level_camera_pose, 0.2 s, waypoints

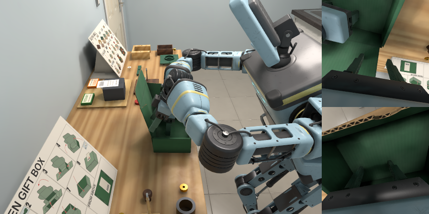R 7 714 899, -10 100 1, -9 0 -100, 70. L -53 591 776, -49 87 3, -6 0 -100, 64. Base. Camera 729, -2 56 83, 100 4 0
R502678475490600501491500400070 L487648444451587503494500400064 B500500500

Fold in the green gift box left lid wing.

R501683475490599501491500400070 L486648444451587503495500400064
